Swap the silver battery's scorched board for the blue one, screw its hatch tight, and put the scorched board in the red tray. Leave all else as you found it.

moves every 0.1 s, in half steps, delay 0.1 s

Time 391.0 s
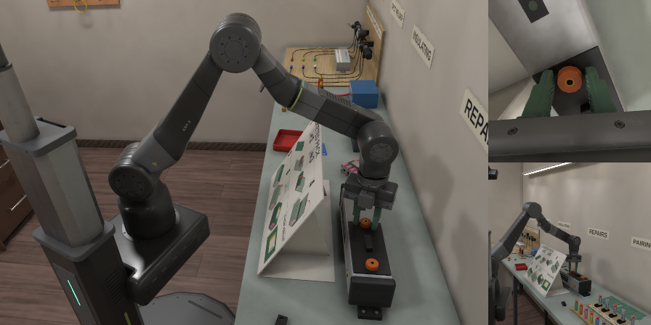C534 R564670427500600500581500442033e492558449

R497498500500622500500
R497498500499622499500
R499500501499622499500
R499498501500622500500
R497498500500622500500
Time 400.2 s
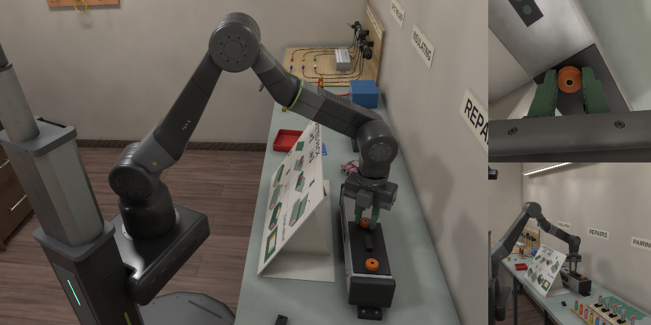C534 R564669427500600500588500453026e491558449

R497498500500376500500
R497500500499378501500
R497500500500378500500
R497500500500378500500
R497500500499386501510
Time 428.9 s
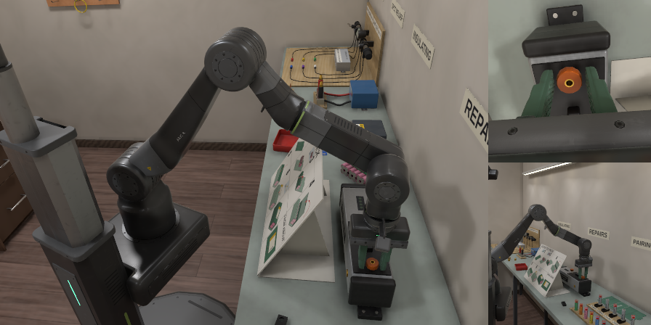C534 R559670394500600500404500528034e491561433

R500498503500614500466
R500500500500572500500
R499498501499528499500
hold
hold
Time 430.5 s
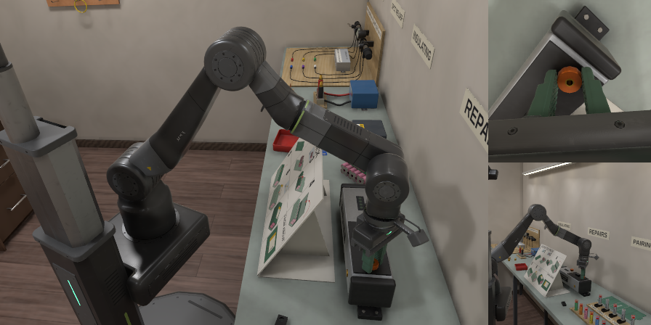C534 R560669394500600500427500431025e491561433

R497498500500378500500
R497498500500378500500
R497498500499378501500
R497498500499378501500
R497498500500376500500
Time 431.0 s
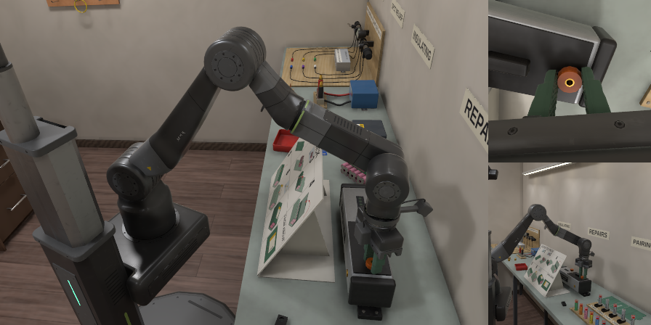C534 R560669394500600500530500404025e491561433

R496498499500376500500
R496498499499378501500
R496498499499378501500
R496498499500378500500
R499498499500378500500
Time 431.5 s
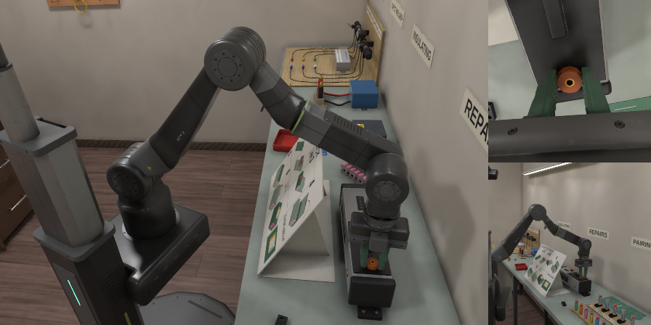C534 R560669394500600500599500485025e491561433

R499498499500378500500
R499498499500384500510
R499498499500426500509
R499498499499472499500
hold
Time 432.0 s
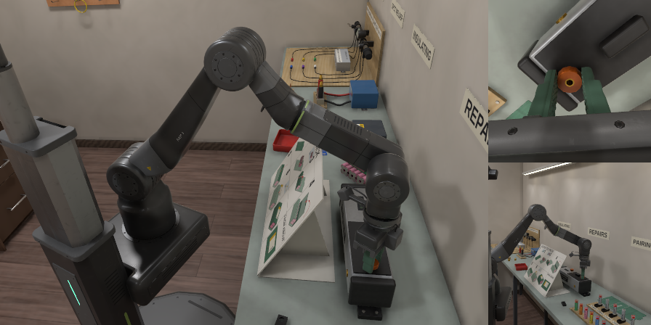C534 R560669394500600500570500572025e491561433

R499500501500508500500
R499500501500550500500
R499498501500596500500
R497498503500618500500
R499498501500622500500
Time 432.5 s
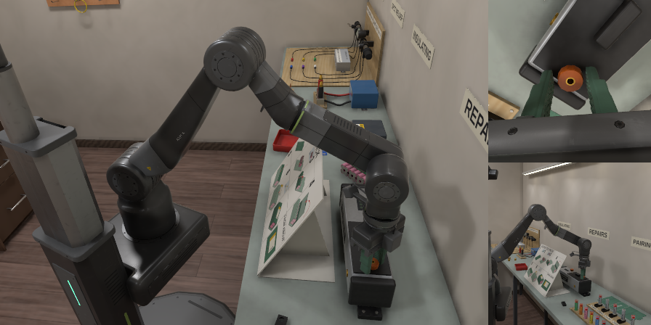C534 R560669394500600500588500548034e491561433

R499500501500622500500
R499500501500622500500
R499498501500622500500
R499498501500624500500
R497498500500624500500
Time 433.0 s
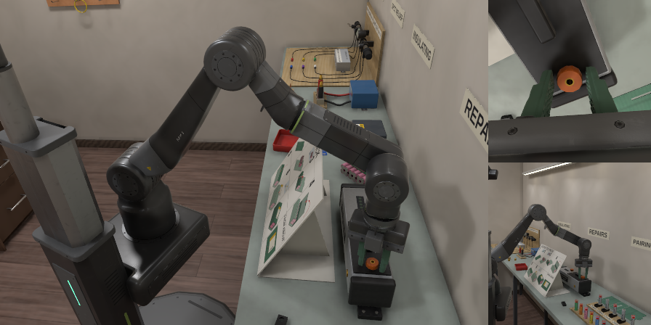C534 R560669394500600500582500442034e491561433

R497498500500622500500
R499498501500622500500
R499498501500622500500
R499500501500622500500
R499500501500622500500
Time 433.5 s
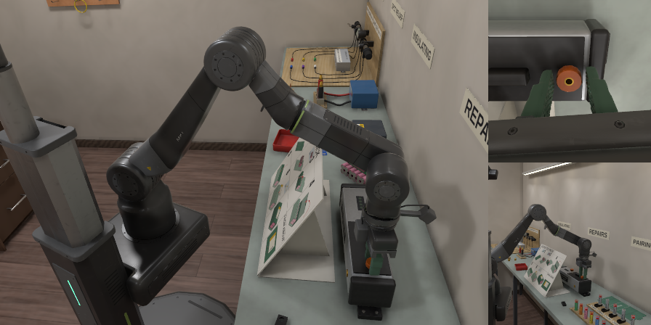C534 R560669394500600500483500401034e491561433

R499498501500622500500
R499498501499622499500
R499498501499624499500
R499498501501624499500
R500498500501622499500
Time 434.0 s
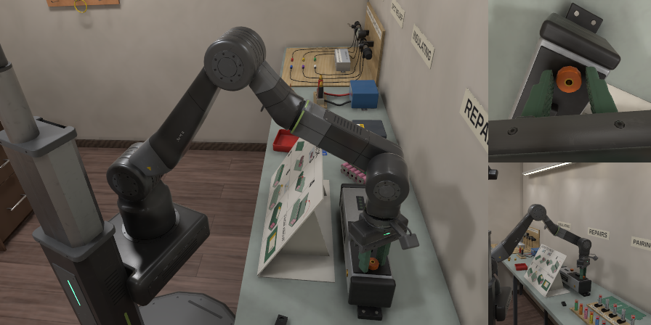C534 R559669394500600500404500472034e491561433

R497500500500622500500
R499500501500622500500
R499498501500622500500
R499498501500622500500
R499498501500614500466
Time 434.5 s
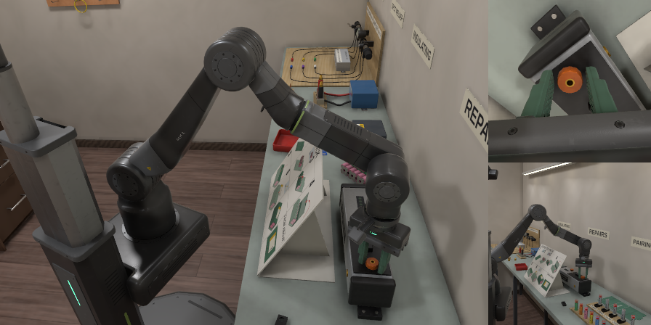C534 R560669394500600500433500575034e491561433

R499498501499574499500
hold
R499500501500504500500
hold
hold
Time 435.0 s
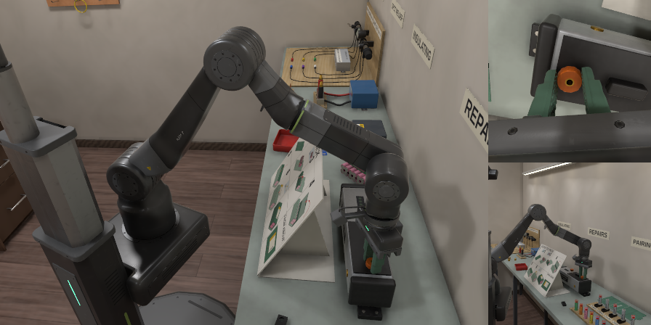C534 R560669394500600500482500598025e491561433

R497500500500492500500
R497500500500450500500
R497500500500404500500
R497500500500382500500
R497500500500378500500
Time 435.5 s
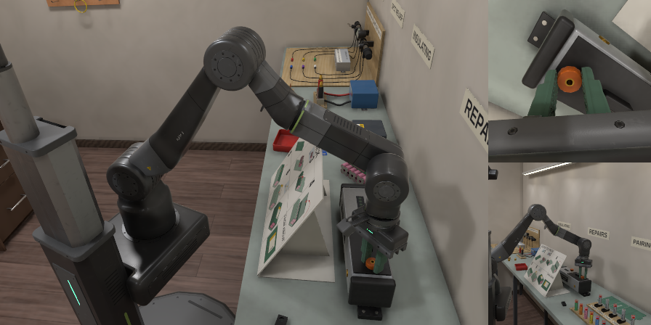C534 R560669394500600500449500586025e491561433

R497500500500378500500
R497500500499378501500
R497500500499378501500
R497500500500376500500
R497500500500376500500
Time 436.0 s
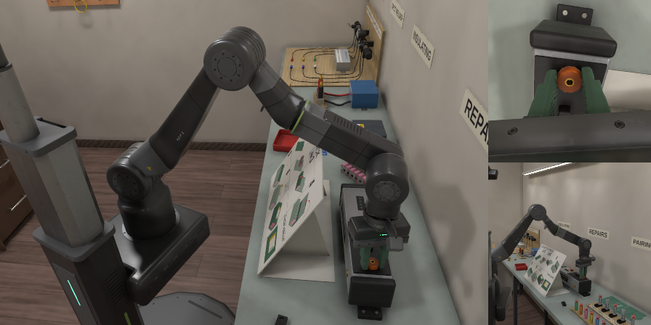C534 R560669394500600500402500481025e491561433

R497500500499378501500
R497500500499378501500
R497500500500378500500
R497500500500378500500
R497500500500376500500
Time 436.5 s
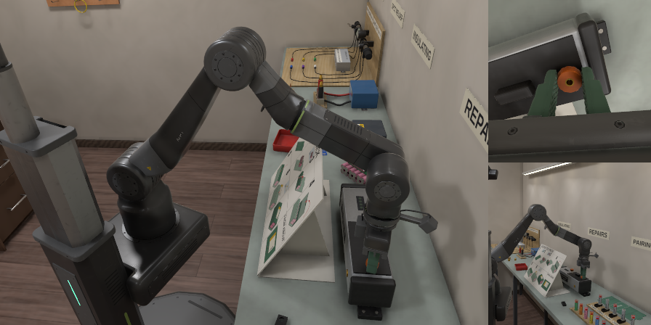C534 R560669394500600500474500403025e491561433

R497500500500376500500
R497500500500378500500
R497500500500378500500
R497500500500378500500
R497498500500378500500
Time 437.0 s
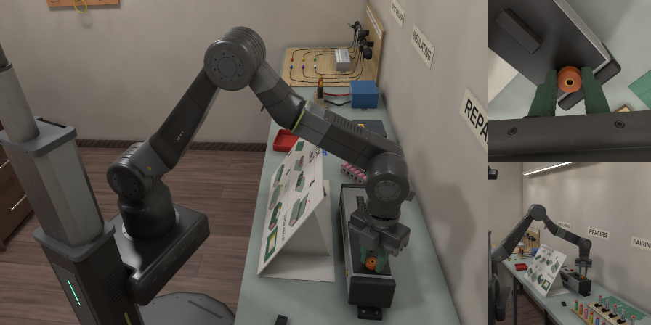C534 R560669394500600500576500435025e491561433

R497498500500376500500
R497496500500376500500
R497494500500378500500
R499494499500378500500
R499496499500386500500
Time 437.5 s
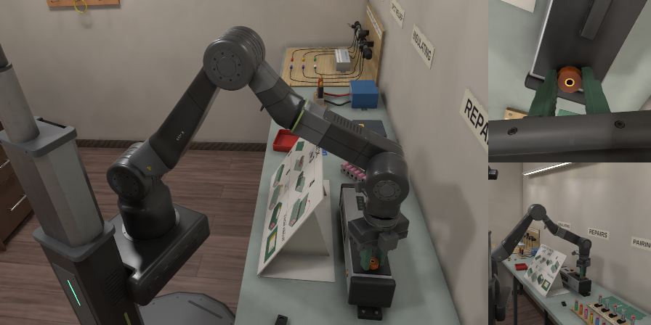C534 R560669394500600500592500540025e491561433

R497498500500426500500
hold
hold
hold
R499478507499502499500
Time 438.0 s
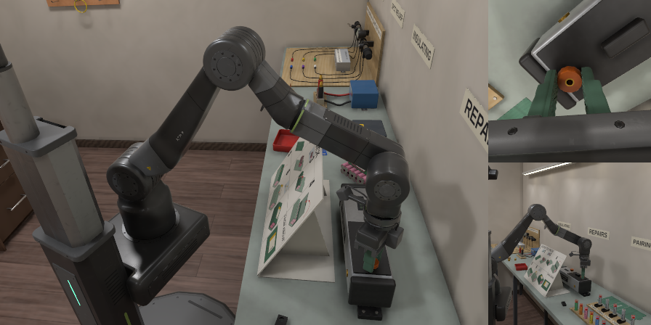C534 R559668394500600501566500575025e491561433

R500462520499506499500
R498468555500516500500
R499486588499526501500
R499496607499532501500
R499498610500534500500
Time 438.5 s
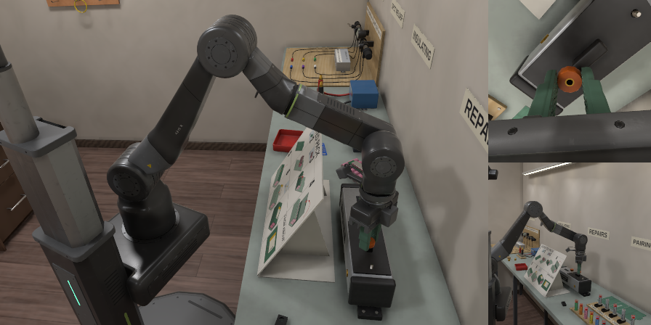C534 R560663407500600499576501565025e488557439

R499500610501534499500
R499498610501532499500
R499500602501530501500
R498506586501526501500
R498518555501518499500
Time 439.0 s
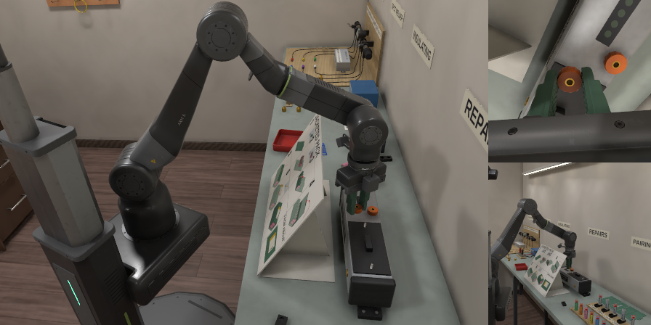C534 R560663435499600500592501540025e485553453

R498528527501508499500
R499532507
R499528501
R497518500
R497508500499500499513
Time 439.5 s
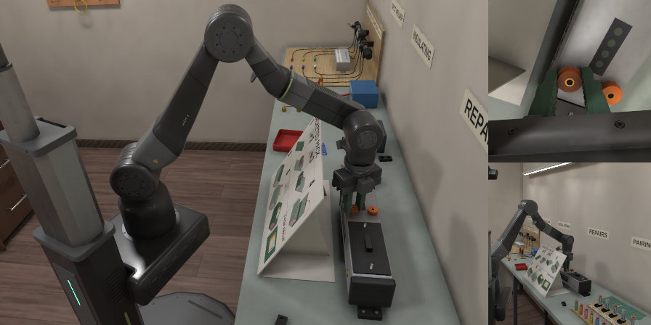C534 R560671441500600500594500535025e488555456

hold
hold
hold
hold
hold
R499476499500502500500
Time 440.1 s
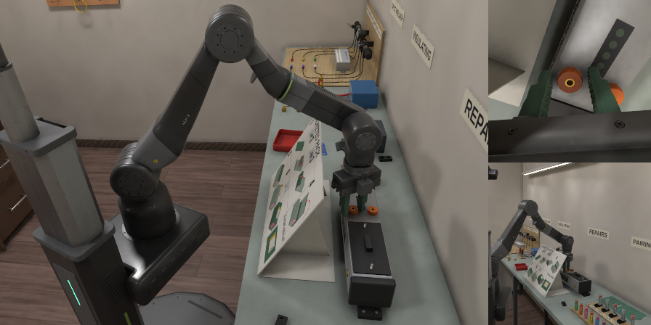C534 R560671441500600500594500535038e488555456

R500456492500504500494
R502456462500518500500
R502474428500534500500
R505490402500546500500
R506498393500550500500
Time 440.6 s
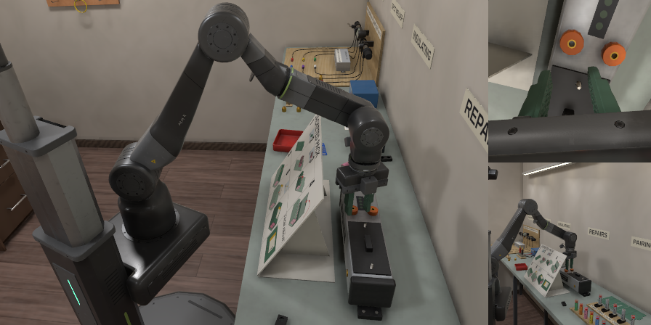C534 R561664430500600500598500518032e486554453

R503506401500546500500
R502512419500538500500
R500522455499522499500
R500530483499508499500
R500524500
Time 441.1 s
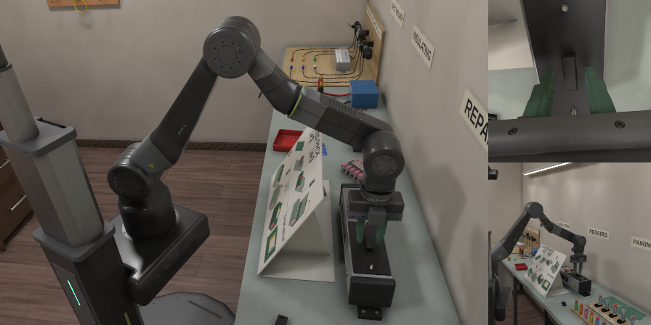C534 R562667410500600500599500486032e490558442

R499514501500500500468
hold
hold
hold
hold
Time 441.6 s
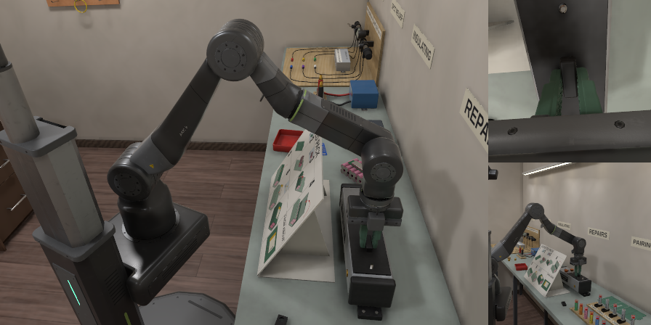C534 R562670410500600500599500486015e492559441

hold
R499476501
R499454504500496500500
R501452521500480500500
R504466544500458500500
R509480572500430500500
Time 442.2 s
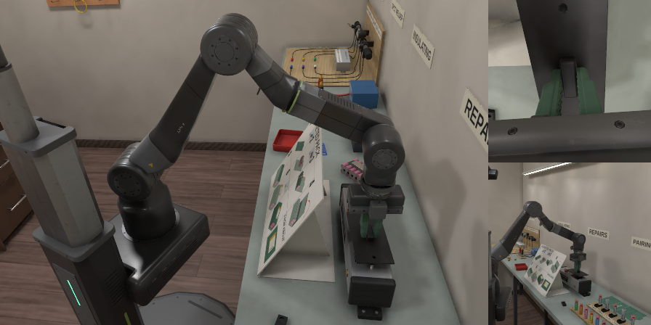C534 R562663413500600500600500496015e489557442

R512492595500408500500
R513498608500396500500
R515498609500392500500
R513498608500394500500
R512500600501400499500
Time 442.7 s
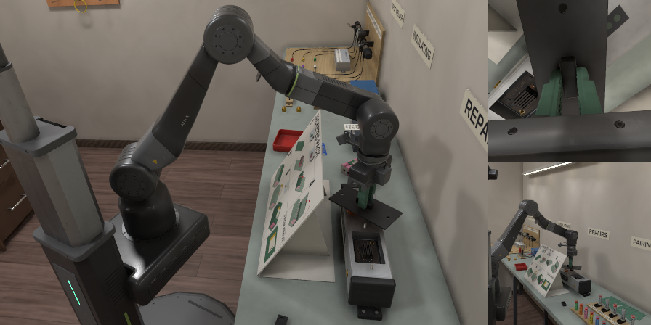C534 R566661439499600500567501574015e488555454

R511502582501418499500
R507508561501438499500
R503520534500464500500
R500532514500484500500
R499534501
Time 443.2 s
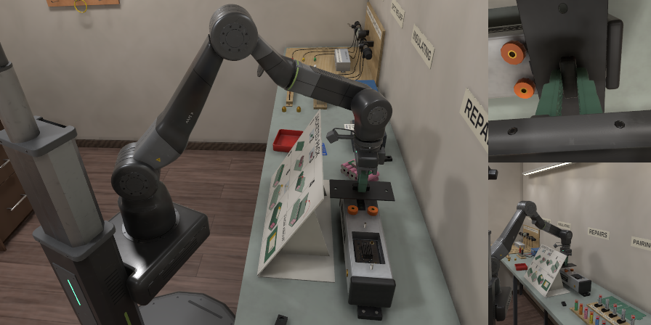C534 R569664455500600500516500599015e490557463

R497528500
R496518499
R497510500500500500517
hold
hold
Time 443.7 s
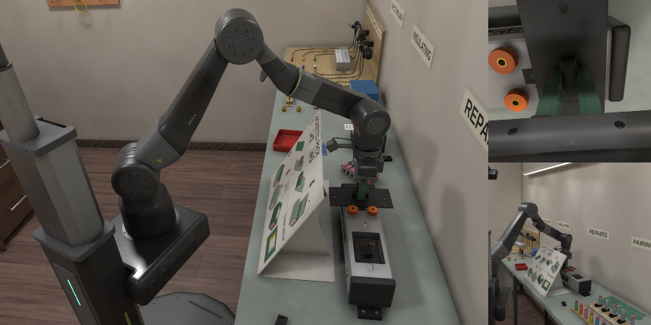C534 R569670455500600500514500599016e492559464

hold
hold
hold
R497474500
R497454494500506500500
R493454473500526500500
